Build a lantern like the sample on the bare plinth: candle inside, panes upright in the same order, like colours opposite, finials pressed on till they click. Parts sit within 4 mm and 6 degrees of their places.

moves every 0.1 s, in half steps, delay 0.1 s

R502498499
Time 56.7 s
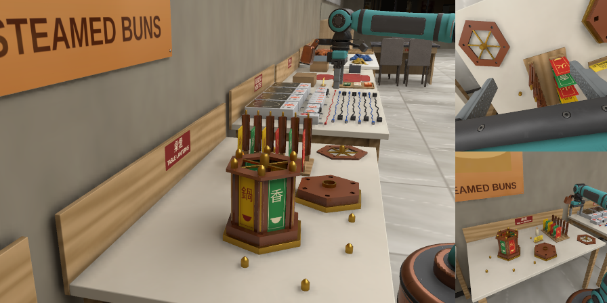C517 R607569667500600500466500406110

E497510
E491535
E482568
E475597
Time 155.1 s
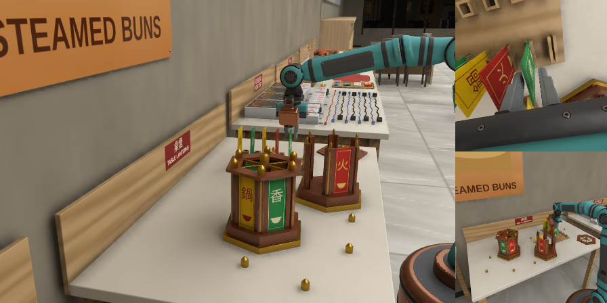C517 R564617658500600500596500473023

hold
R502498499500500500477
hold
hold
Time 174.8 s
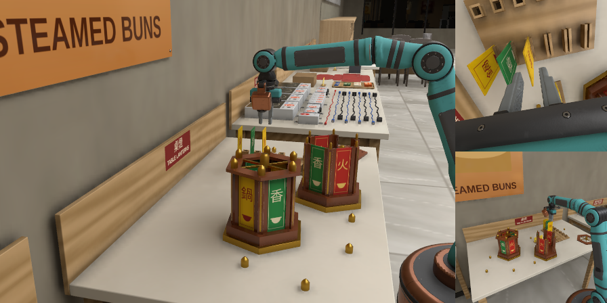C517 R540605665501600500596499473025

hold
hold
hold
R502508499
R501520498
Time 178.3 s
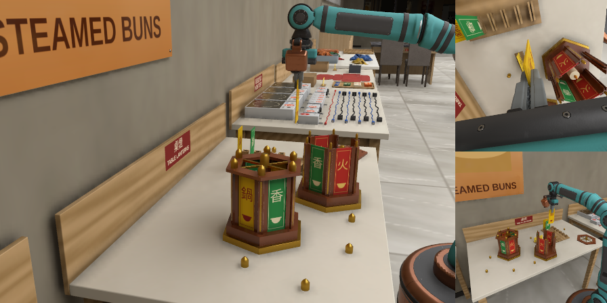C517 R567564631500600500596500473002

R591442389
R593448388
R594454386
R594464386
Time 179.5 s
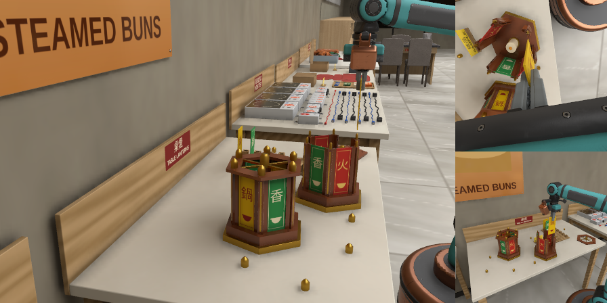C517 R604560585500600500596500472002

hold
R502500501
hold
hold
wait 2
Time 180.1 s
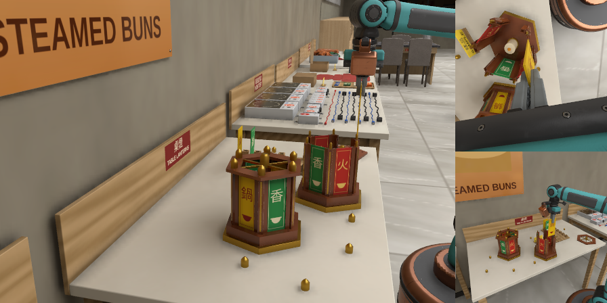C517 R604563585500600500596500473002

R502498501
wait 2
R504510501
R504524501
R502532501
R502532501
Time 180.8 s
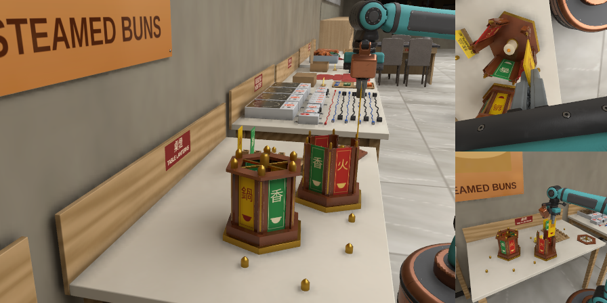C517 R604565585500600500596500473002

R502528501
R502522501
R502520499
R502518499
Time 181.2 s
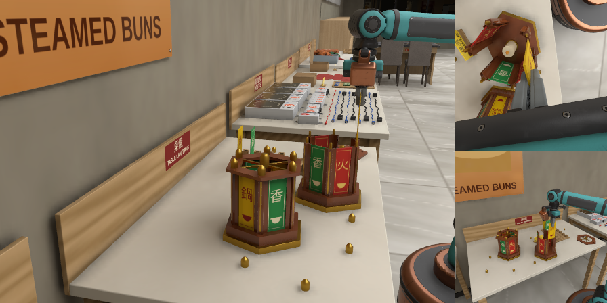C517 R604571585500600500596500473002

hold
hold
hold
hold
R502514501
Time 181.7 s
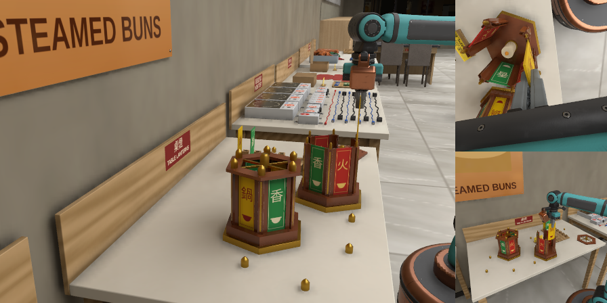C517 R604573585500600500596500473002

R502532501
R502556499
R502572499
R502588499
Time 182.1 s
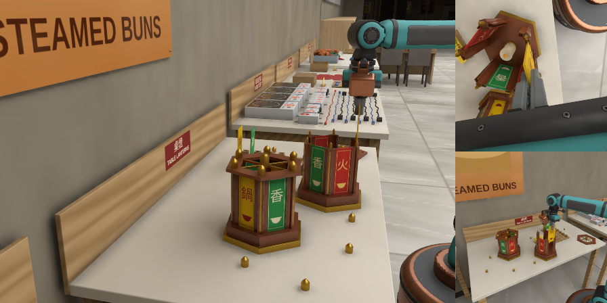C517 R604578585500600500596500472002

R502594499
R502594499
R502586499
R504574501
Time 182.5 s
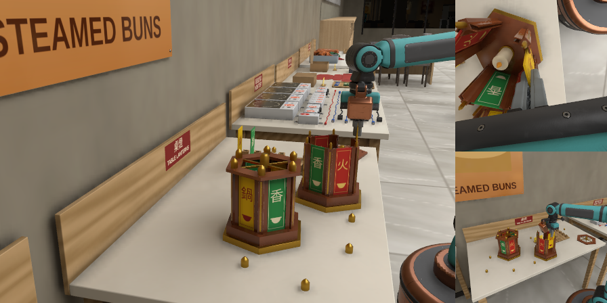C517 R604596585500600500596500472002

R504560501
R502546501
R502532499
R502518499
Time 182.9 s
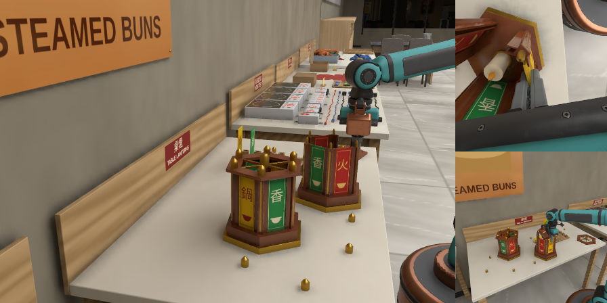C517 R604607585500600500596500473002

R502506499500500500514
hold
hold
hold
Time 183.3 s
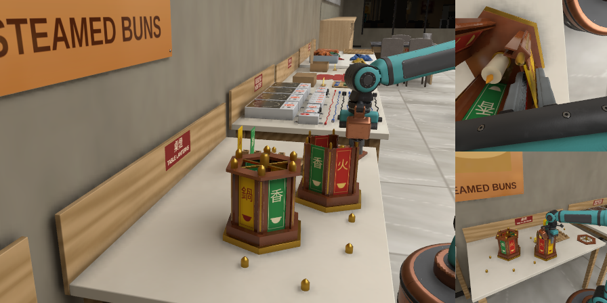C517 R604609585500600500596500473016

R502494501
R502474501
R501448502
R495424505
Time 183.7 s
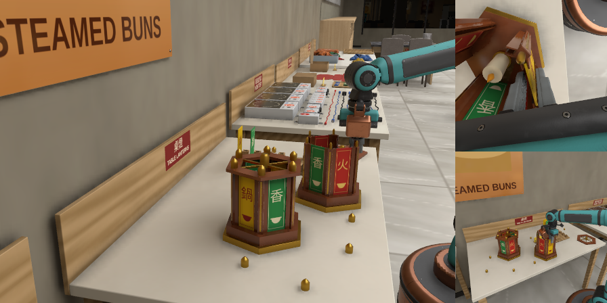C517 R604607585500600500596500473016

R488414516
R467422538
R447438561500500500507
R423458586
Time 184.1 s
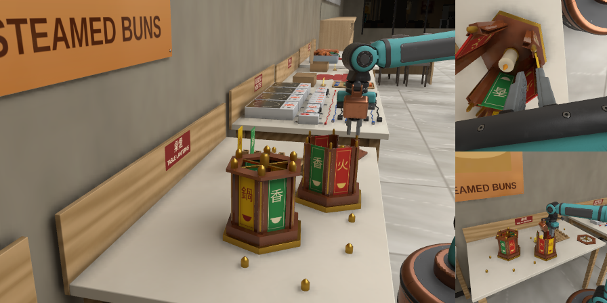C517 R601594588500600500596500473016

R407474604
R399488614
R396498617
R396506617
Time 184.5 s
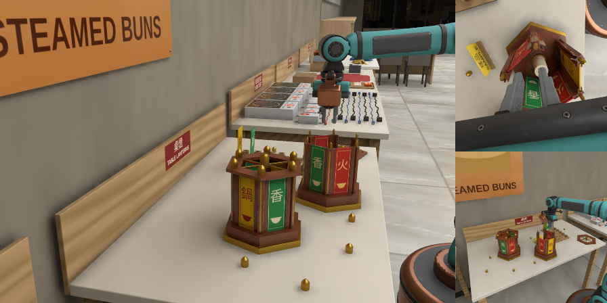C517 R584589607501600499596499473023

R396512617
R396516617
R396516617
R396518617
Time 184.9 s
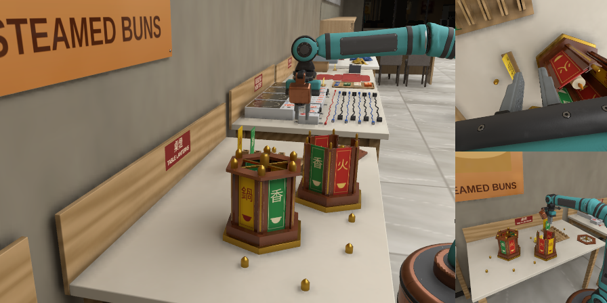C517 R565591627501600499596499473023

R396520615
R398522615501498502500
R398524615
R404526608
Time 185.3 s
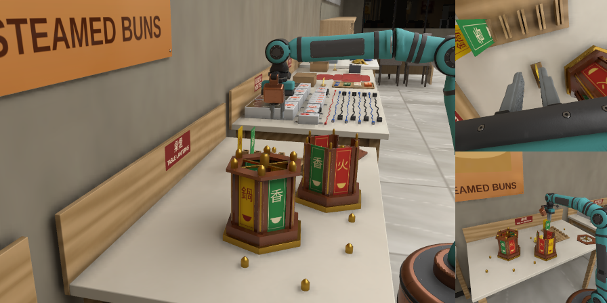C517 R547595647500600499596499473023

R413528597
R427530580
R443532564
R466534541
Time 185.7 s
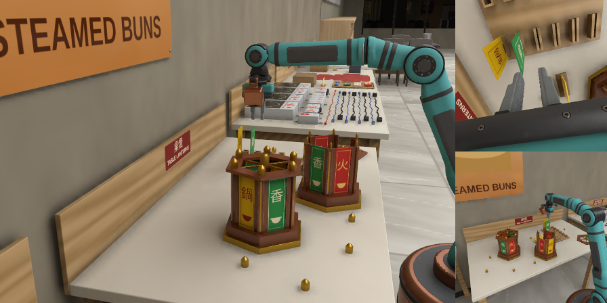C517 R531600664500600499596499473023

R484534519
R497522505
hold
hold
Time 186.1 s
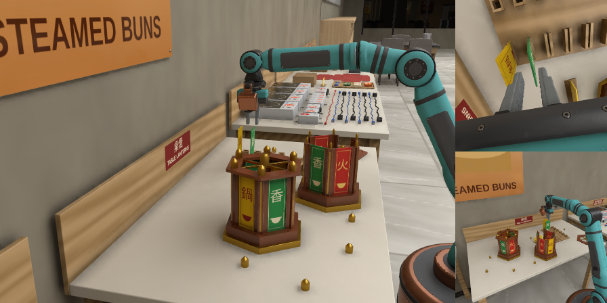C517 R528605668500600500596500473023

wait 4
R501498498
hold
hold
hold
R501508498
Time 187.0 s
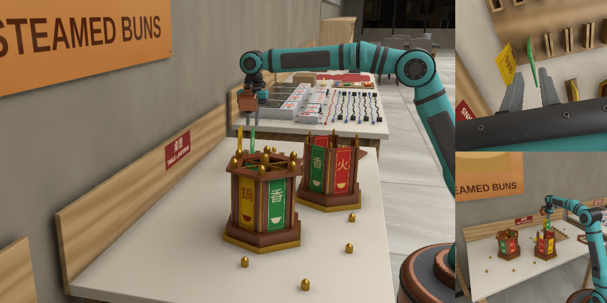C517 R528606668500600500596500473023

R501520498
R501532498
R502538499
R502538499
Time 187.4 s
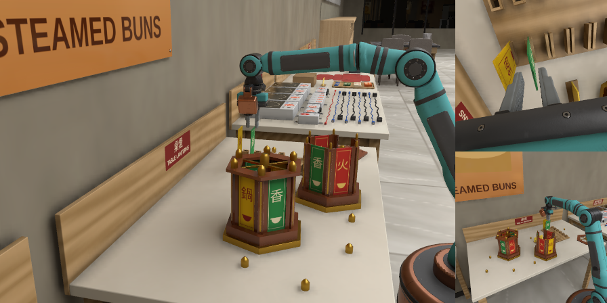C517 R528609668500600500596500473023

R502534499
R502526499
R502520499
hold
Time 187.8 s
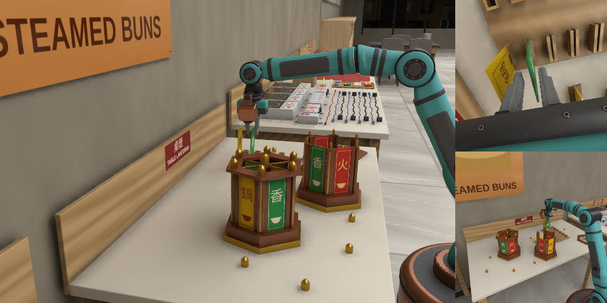C517 R528616668500600500596500473023

hold
hold
R502498499500500500477
hold
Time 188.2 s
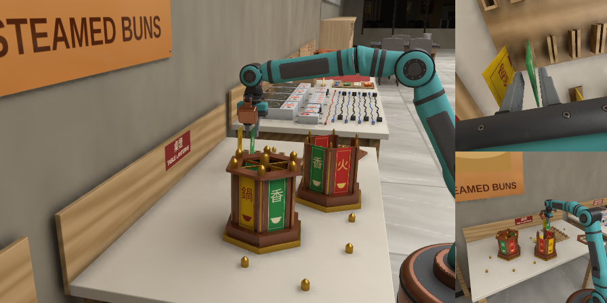C517 R528617668500600500596500473023

hold
hold
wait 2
R502472499
R501442498
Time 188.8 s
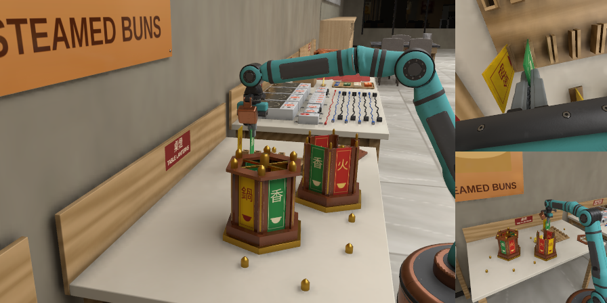C517 R528617668500600500596500473002

R503404497
R507384494500498500500
R523374479500490500500
R545376459500480500500
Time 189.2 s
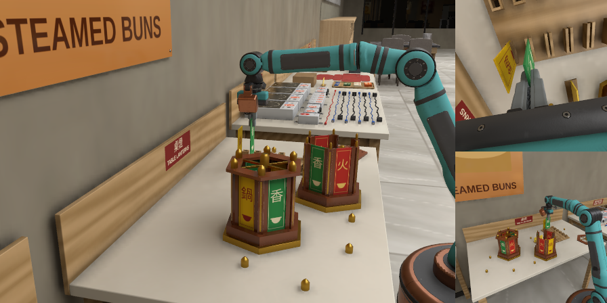C517 R528604667500600500596500474002

R570382436502468500500
R586390424502460500500
R595400415500458500500
R601408409498456500500
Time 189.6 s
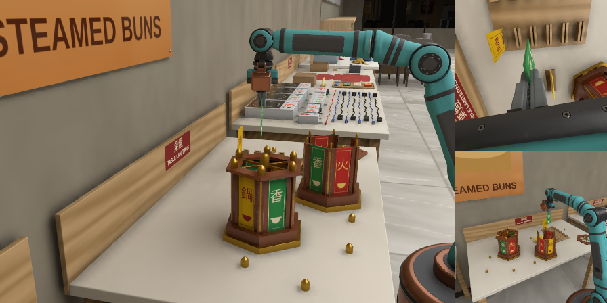C517 R538583658500600500599500490002

R605414406498456500500
R607420405500456500500
R606424402500456500500
R608428401500456498500
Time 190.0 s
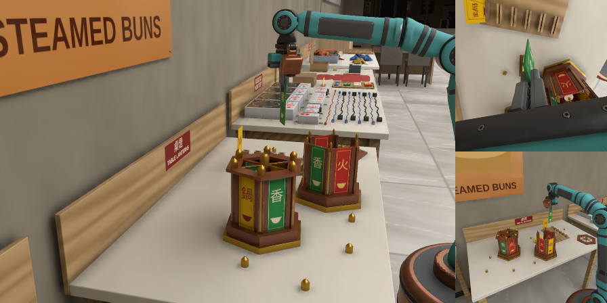C517 R556568642499600500599500517002

R611432399499456498500
R614436400499456497500
R612446400498456499500
R611456400500458500500
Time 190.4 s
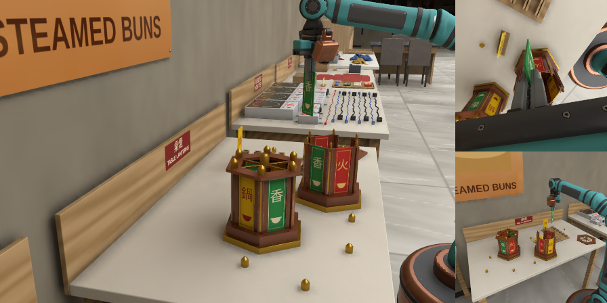C517 R575556625500600500590500543002

R602478408500462500500
R591502418498466499500
R569530439498474499500
R548550460498482499500
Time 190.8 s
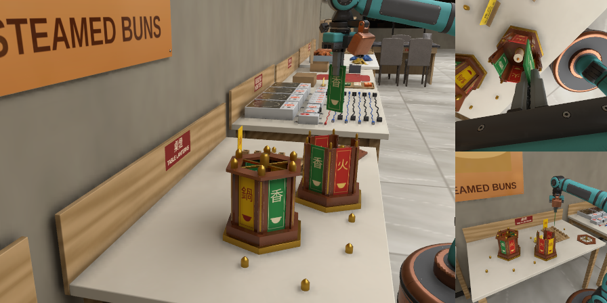C517 R593552608500600501577500563002

R527556479
R512548490
R506530497
hold
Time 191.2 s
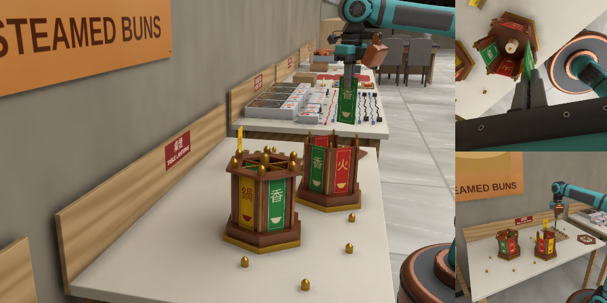C517 R599561603500600500572500569002

hold
hold
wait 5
R501510501
R503524503
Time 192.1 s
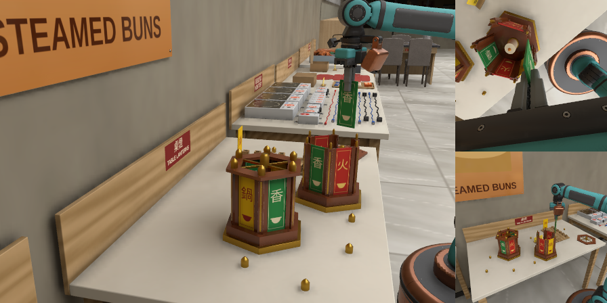C517 R599563603500600500572500569002

R504534501
R503534500
R503528500
R501524499
